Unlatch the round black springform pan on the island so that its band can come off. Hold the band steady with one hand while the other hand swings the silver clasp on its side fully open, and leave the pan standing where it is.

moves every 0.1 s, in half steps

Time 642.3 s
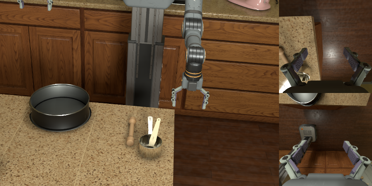C531 R401663682500600500400500508106e392629760 L563729608500600500600500492106e570679690

R503498506 L503498503
R501500504499498499500e500502500
R503504497496490496500e499520493
R506514480489478491500e496550484
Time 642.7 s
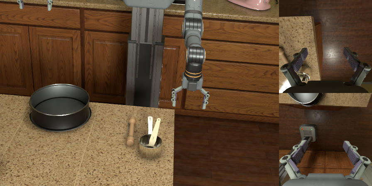C531 R401663681502600499400502505106e392630760 L563729608500600500600500492106e570679690

R510524461482462487500e497574476
R517532444474448483500e504592461
R526536430468438480500e512608448
R536534421465434483500e518614440
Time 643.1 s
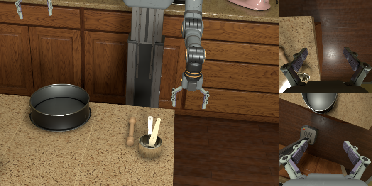C531 R403668671515598487404511473106e393643754 L563729608500600500600500492106e570679690

R544530421465436486500
R545524431468444489500
R539518448475458493500
R527508470483476496500 L501498504
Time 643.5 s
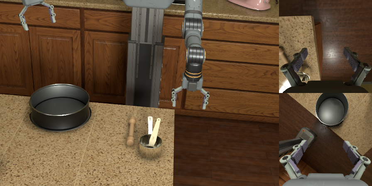C531 R410673659527593477418510443106e397658745 L563729608500600500600500492106e570679690

R515502489
R506498500497498500500
hold
hold
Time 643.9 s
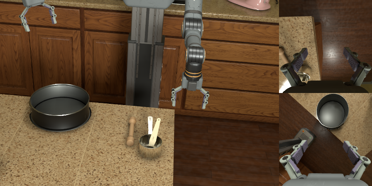C531 R410673658528593475420509441106e398660743 L563729609500600500600500492106e570679690

hold
hold
hold
R504498507
R505496509 L503498503
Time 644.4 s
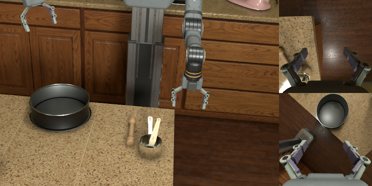C531 R411673658528593475420509441106e398660743 L563729608500600500600500492106e570679690

R505496509
R504496507
hold
hold
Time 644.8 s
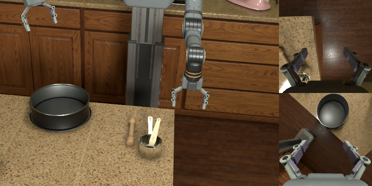C531 R411673658528593475419509441106e397659744 L563729608500600500600500492106e570679690

R511498498499494499490 L484498501498492507489
R521500494497488497480 L463500501499486514479
R533502486493482495500 L439500499499476523500
R540506482492478494470 L425500498502470528469
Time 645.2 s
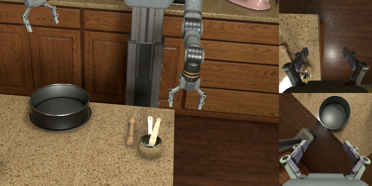C531 R413673657531592476423509437106e399662741 L558729608494600500600506499098e569679690

R543506479490476493500 L417496498503466533500
R542506481490474493461 L414492501506464533477
R540508482490474493500 L414488503507464531500
R540510482490474493470 L415486505509464533484
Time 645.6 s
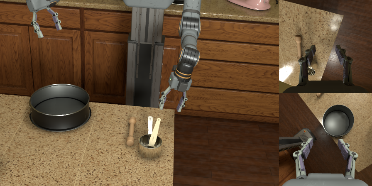C531 R420675653538589476434508426072e403667736 L543729608476597499595524520063e566678689

R537512485492474491500 L418484505511466533500
R536514486490474493489 L419482506514466533484
R533514486490474493500 L421478505516466532500
R532516487490474493489 L423478508517466530484
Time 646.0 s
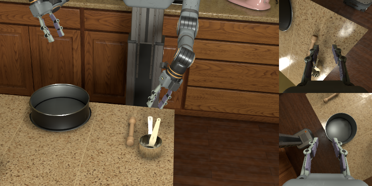C531 R426677650546586478446507416047e407672731 L529726608458591500583538541042e564677689

R530516489490474493500 L426474508518468532500
R529518490490474493500 L426472508520468531484
R526520490490474493500 L427470510523470531500
R524522491490474493500 L430468510523470531484
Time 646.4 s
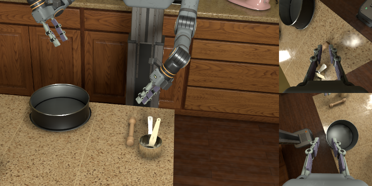C531 R431681647553582481461504408040e411675728 L515722609443582500566545560021e562677689

R521524494490474493500 L433466510526470531500
R520524495490476493500 L436464510527472529484
R516522496493478493500 L437462512530474530500
R511516498495484494500 L440460512530474530500
